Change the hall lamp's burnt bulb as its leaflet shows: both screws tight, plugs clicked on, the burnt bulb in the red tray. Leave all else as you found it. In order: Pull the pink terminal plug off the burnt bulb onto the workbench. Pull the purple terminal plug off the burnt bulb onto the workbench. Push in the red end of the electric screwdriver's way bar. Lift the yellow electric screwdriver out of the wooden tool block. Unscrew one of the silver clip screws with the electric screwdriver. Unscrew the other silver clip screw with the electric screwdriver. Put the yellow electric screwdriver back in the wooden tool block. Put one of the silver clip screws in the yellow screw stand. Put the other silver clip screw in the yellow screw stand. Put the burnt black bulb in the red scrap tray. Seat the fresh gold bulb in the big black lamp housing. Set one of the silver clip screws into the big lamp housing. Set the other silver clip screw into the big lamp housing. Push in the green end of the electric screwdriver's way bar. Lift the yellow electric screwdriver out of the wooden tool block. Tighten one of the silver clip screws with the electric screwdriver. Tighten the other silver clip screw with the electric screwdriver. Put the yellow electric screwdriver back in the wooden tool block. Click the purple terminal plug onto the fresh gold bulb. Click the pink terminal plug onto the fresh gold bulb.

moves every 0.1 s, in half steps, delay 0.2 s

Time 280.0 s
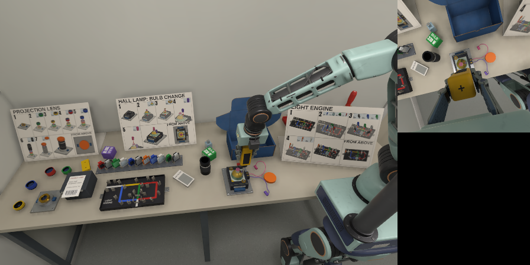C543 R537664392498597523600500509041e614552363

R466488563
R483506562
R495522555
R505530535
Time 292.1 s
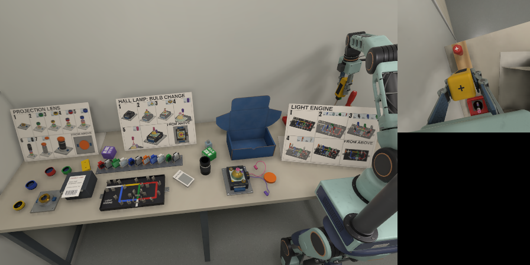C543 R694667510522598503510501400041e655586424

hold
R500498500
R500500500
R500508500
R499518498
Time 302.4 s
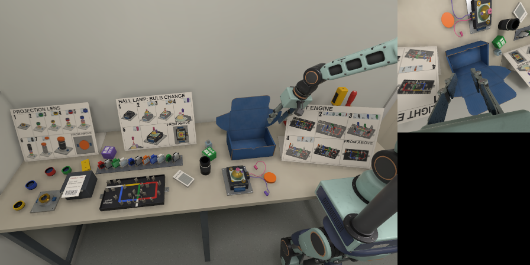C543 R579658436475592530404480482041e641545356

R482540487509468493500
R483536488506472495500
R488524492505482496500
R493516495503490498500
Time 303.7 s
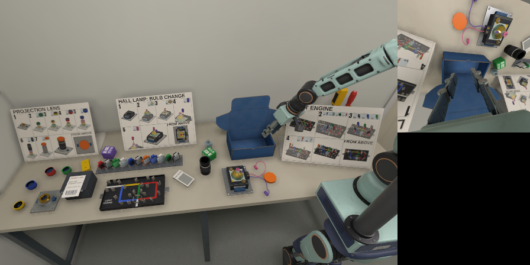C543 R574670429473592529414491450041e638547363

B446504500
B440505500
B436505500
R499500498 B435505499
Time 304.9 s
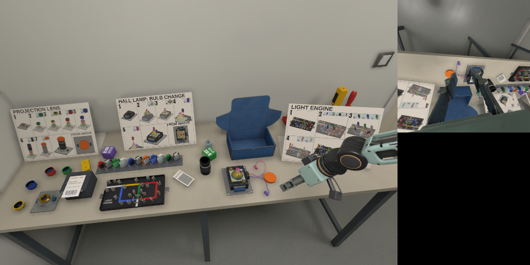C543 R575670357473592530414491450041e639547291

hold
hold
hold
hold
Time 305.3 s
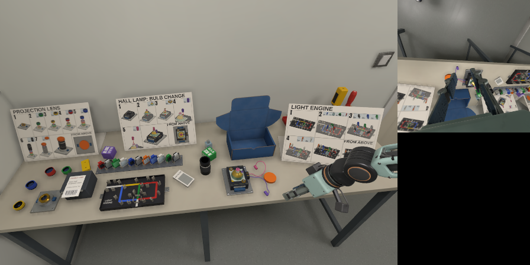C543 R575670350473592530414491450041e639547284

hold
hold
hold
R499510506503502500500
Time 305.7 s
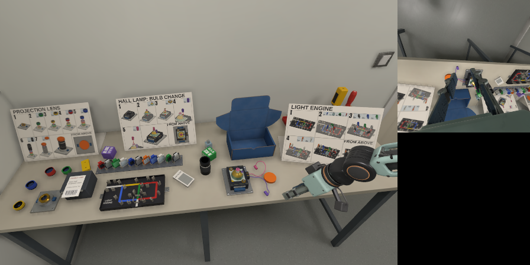C543 R575670351473592530414491450041e639547285

R499520511506502501500
R500526513508502501500
R501526514510502503500
R500526513510502503500
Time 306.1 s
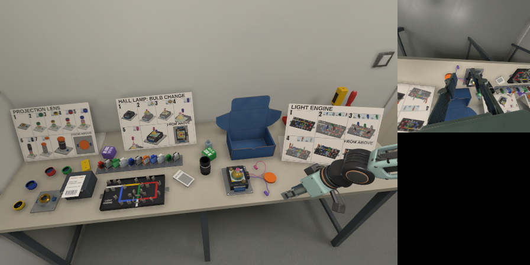C543 R574673353473591533413492451041e638547287

R500528516508504501500
R499528511507504502500
R499524508
R502518509506502501500
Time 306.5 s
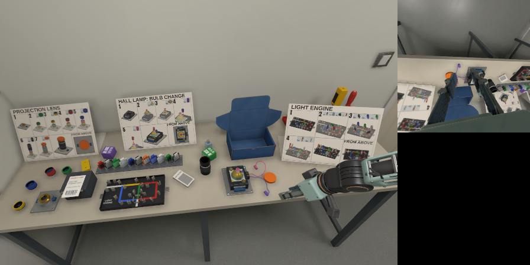C543 R574679356473588539412494452041e632549289

R502514509
R499516506506502501500e438514470
R500514510506502501500e433518467
R499510511507502499500
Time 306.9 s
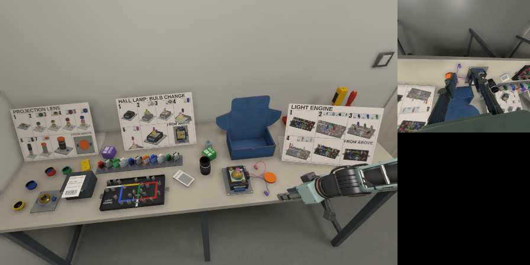C543 R574683357472586542412494453041e621550286

R499512511507502499500
R502514512506502501500
R502514512506502501500
R500514510506502501500e460520491
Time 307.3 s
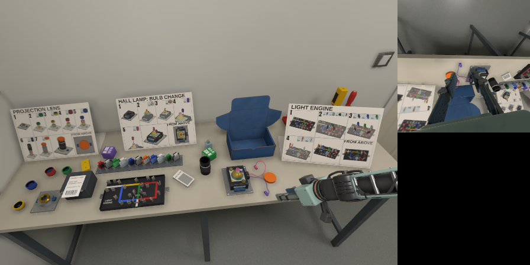C543 R574686359472584546412496453041e608555280

R499514508506502501500e465520495
R499532518510502503500e435544495
R498562532517504505500e385590497
R496574539521506504500e372614497
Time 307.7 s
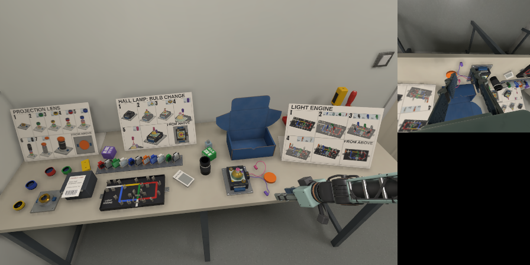C543 R573690361471582550411497454041e600559278

R496566539518506503500e398610500
R498548530510504503500e436582503
R498528517504502502500e468546505
R496514508e487520506
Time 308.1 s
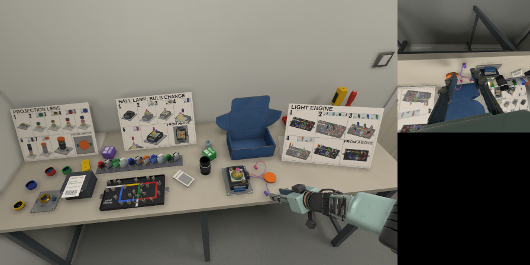C543 R572704369471574561410500457041e576580278

Re495506504
R500502500
hold
hold
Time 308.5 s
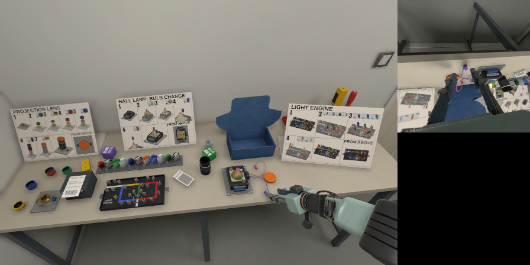C543 R571706371471573562410500457041e572586279

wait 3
R498506504
R495514509
R491524517
R489530522
R489530522
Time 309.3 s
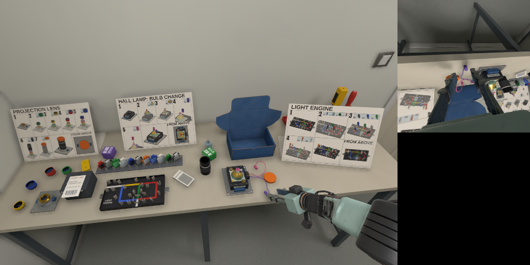C543 R571708372471573561410500457041e571588280

R489528519
R491522515
R496516511
R498510507
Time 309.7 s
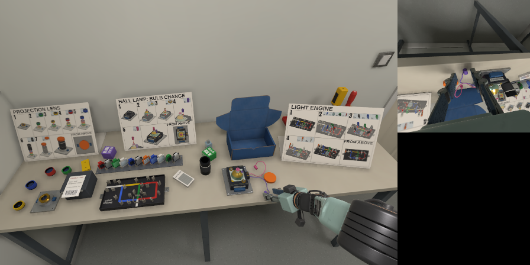C543 R568714377471573562410500457041e568595284

R497508505
hold
hold
R491506502500500500490
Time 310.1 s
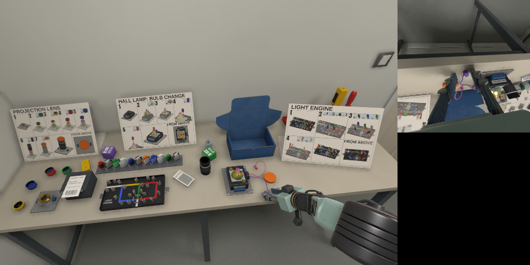C543 R568716378471573562409500458041e567597285

R487504500500500500490
R489504499500498500490
R493506501498498501490
R497504500498500501490
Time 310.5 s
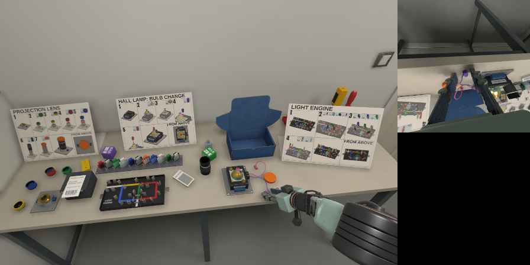C543 R567716378472573562409501458035e567597284

R496504498
hold
hold
R496504498
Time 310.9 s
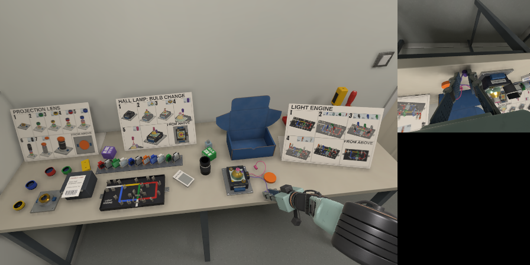C543 R567716378472573562409500458022e567597284

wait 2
R496504495
R498504494500498500490
R498504494500498500479
hold
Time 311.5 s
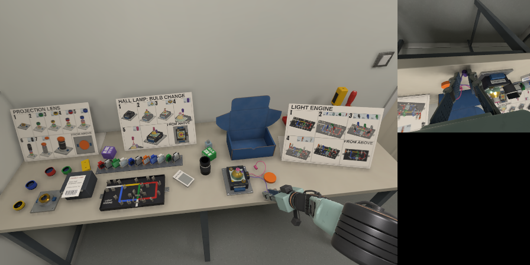C543 R566716378472573562409500458022e567597284

hold
R502502499
hold
hold
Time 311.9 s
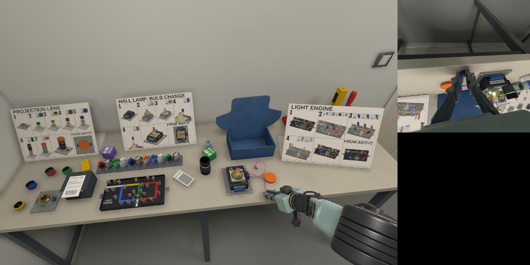C543 R566716378471573562410500457012e566598284

hold
R502496499
R502490499
R498482501498502504500
R495476504496504508500
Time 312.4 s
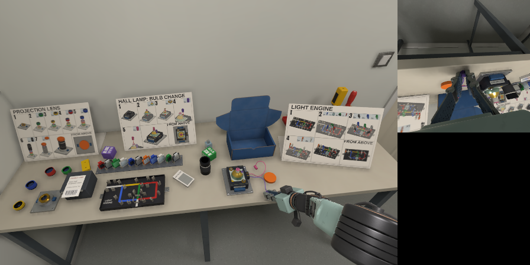C543 R566716377471573562410500457012e567597284

R494476505493510511500
R491478507490514516500
R487482510489518522500
R487486510487520526500
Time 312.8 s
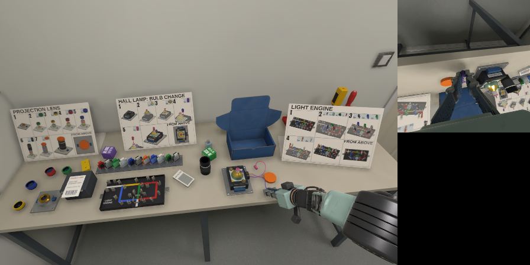C543 R565711378470574561408493463012e570591286

R487488510486520527500
R486490511483520527500
R486490511483520527500
R486488511484522525500
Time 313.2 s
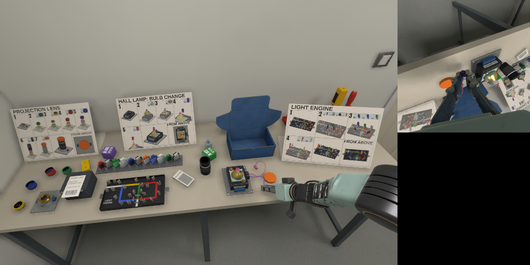C543 R563708380465574558406472479012e577584293

R485488510482522525500
R486488508482520525500
R489488512482520525500
R486488511482520525500
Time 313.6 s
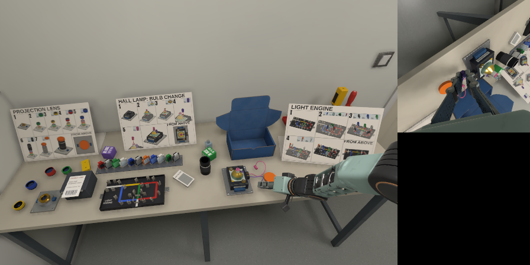C543 R560706383460574554412453499012e585578302

R486488511480520523500
R487490510480522523500
R487488510480522523500
R487488510480520523500
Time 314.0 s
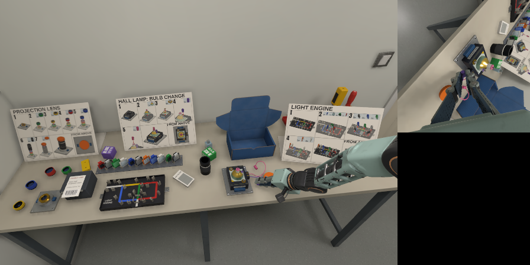C543 R557704385455574550423439521012e594575310

R486488511479520522500
R486488511479520522500
R487488510479520522500
R489488512479520522500
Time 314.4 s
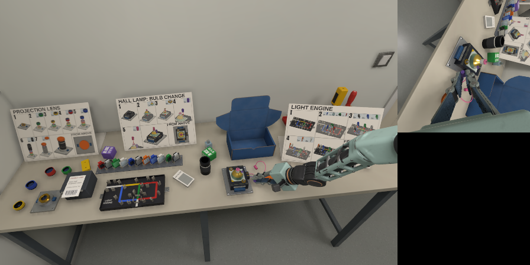C543 R554701388450573546439433542012e603573316

R487488510478520520500
R487490510476520521500
R486488511476520521500
R487488510477520519500
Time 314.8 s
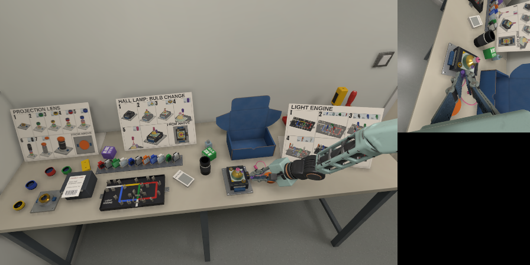C543 R551699390446573542459433562012e612572322

R487488510477520519500
R487488510475520520500
R487488513475520520500
R489488512474520518500
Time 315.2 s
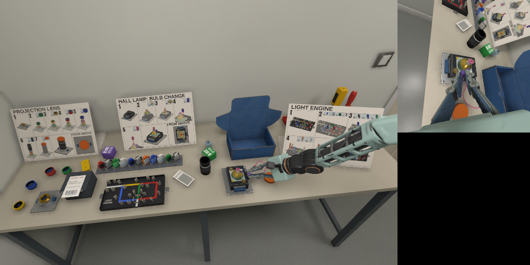C543 R549696392442572538479442578011e622573329

R487488510474518518500
R487486510475518517500
R487488513475520517500
R487488513474520518500
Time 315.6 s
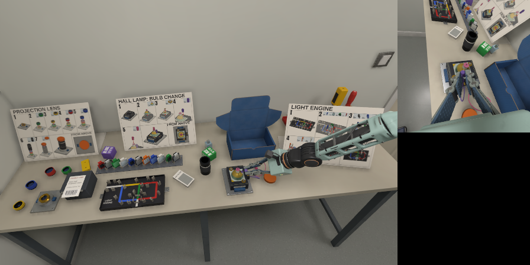C543 R546694394437571532498457590011e635577336

R489488512474520518500
R490486513472520517500
R487490510474518516500
R489492512476516514500
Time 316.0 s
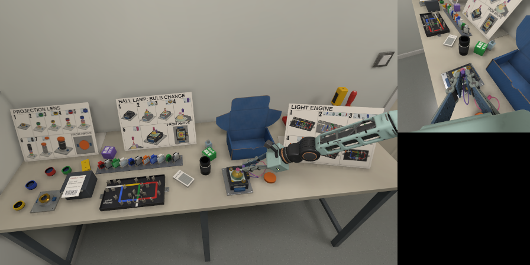C543 R543692397434569528517477596011e648585344

R492500506482512512500
R495506504488508507500
R496508501492506503500
R497508502
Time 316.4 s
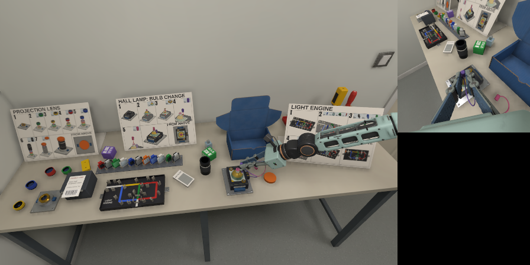C543 R541691398430567525529495596011e657595349

hold
R500502500
hold
hold
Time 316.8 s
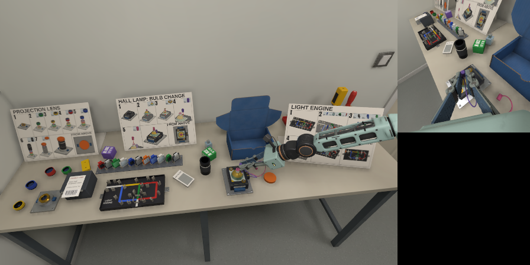C543 R541693399430568524531498595011e656597349

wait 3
R503504500
R506510501
R508518501499502498500
R510522500498502497500
R508522501
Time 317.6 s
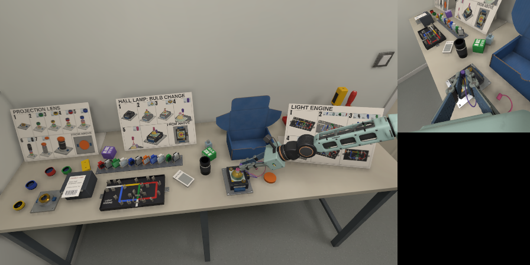C543 R541694399430568524531498595011e657597350

R508522501499500498500
R506518501
R501512502
R500510500
